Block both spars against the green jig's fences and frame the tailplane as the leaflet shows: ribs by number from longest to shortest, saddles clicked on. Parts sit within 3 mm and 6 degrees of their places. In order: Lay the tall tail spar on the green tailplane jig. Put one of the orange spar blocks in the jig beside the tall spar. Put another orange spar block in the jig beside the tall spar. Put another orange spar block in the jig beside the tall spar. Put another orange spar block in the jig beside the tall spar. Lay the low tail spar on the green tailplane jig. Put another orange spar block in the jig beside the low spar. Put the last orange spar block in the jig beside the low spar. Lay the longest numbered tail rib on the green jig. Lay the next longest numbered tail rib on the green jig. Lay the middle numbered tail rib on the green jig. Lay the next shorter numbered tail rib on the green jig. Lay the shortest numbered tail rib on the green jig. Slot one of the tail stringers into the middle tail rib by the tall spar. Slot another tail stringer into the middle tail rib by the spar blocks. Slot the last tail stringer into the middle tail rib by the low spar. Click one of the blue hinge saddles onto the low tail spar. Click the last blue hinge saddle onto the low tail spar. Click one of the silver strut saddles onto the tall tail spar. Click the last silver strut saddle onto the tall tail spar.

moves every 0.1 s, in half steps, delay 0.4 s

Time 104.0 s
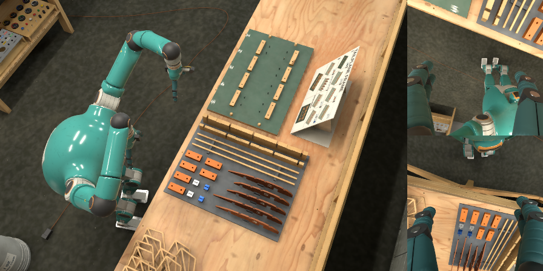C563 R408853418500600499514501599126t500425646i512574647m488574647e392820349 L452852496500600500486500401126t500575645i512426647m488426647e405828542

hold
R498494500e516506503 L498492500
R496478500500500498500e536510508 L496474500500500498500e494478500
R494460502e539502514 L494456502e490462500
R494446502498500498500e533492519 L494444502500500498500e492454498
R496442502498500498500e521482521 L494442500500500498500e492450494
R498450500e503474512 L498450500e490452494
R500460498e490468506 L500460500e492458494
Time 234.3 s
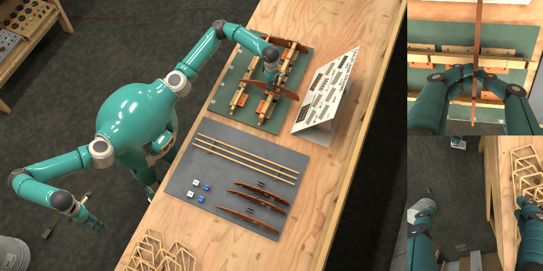C563 R367860346505600498584495447126t500425646i512574647m488574647e304835378 L562880514512599501458506409000t500509644i512493646m488493646e501837561

L522502603
L524500601
L522500597
L518500587
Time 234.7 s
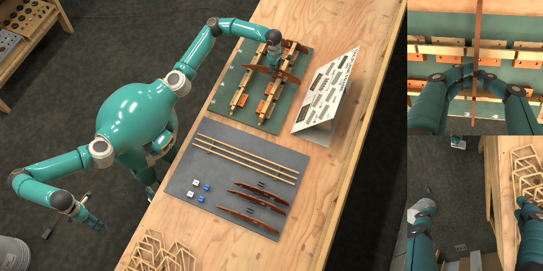C563 R366860346505600498584495447126t500425646i512574647m488574647e304835378 L566880537512599501458506409000t500509644i512493646m488493646e494839567

L515502575e504506498
L513506561
L510510542
L507514524
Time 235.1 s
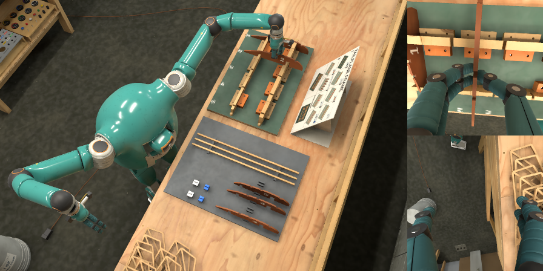C563 R367860346505600498585495447126t500425646i512574647m488574647e304835378 L570880559512599501458506409000t500509644i512493646m488493646e492839569

L504512510
L500506502
hold
hold
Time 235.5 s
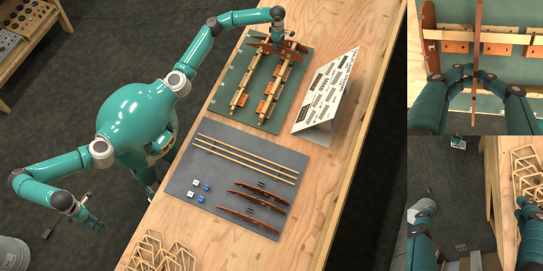C563 R367860346505600498584495447126t500425646i512574647m488574647e304835378 L573882571512599501458506409000t500509644i512493646m488493646e493839568

hold
L500504500502498498500
L500510502
L500516502500500498500
L500520500
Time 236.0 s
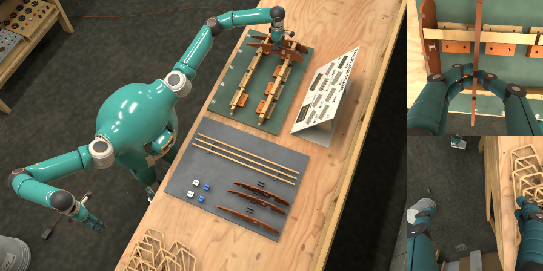C563 R367860346505600498584495447126t500425646i512574647m488574647e304835378 L573883571512599502458506409000t500509644i512493646m488493646e493839568

L502526500
L502532500
L500532500
L500528500
